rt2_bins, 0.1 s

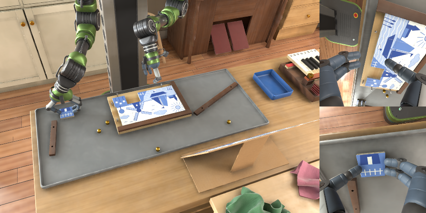R 386 -406 773, 0 1 -100, 2 100 1, 45, tips 0 -31 128, 12 31 131, -12 31 131. L 372 -5 856, 0 0 -100, 99 14 0, 50, tips 0 34 131, 12 -33 132, -12 -33 132. Base. Camera 1275 -333 1704, -63 26 -73, 35 94 4

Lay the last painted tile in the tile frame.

0 128 128 129 128 128 128 194 128 129 127 128 126 128 128 127 128 128 128 128 128 128 128 155 128 128 128 128 128 128 128 128 128 128 128 128
